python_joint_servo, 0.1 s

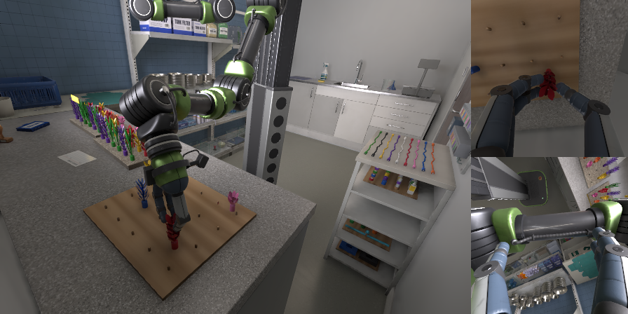R joints 0 79 129 0 111 0, 258 -221 1550, 0 0 -100, 100 0 0, 126, tips 0 -75 146, 12 74 147, -12 74 147. L joints 40 33 68 -36 -83 -117, 513 662 1000, 0 0 -100, -23 97 0, 19, tips 0 18 144, 12 -17 146, -12 -18 146. Torso joints 745. Base. Camera 558 1020 1324, -40 -80 -45, -91 41 6
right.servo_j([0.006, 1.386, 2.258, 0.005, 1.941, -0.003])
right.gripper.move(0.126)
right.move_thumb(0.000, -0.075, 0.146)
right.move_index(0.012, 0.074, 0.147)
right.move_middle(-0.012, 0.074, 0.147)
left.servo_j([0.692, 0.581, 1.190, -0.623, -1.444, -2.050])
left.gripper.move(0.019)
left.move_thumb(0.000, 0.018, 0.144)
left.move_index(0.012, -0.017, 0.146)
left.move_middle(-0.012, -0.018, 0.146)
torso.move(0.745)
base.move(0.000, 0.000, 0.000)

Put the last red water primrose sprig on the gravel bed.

left.servo_j([0.693, 0.583, 1.218, -0.620, -1.467, -2.068])
left.gripper.move(0.004)
left.move_thumb(0.000, 0.015, 0.143)
left.move_index(0.012, -0.015, 0.146)
left.move_middle(-0.012, -0.015, 0.145)
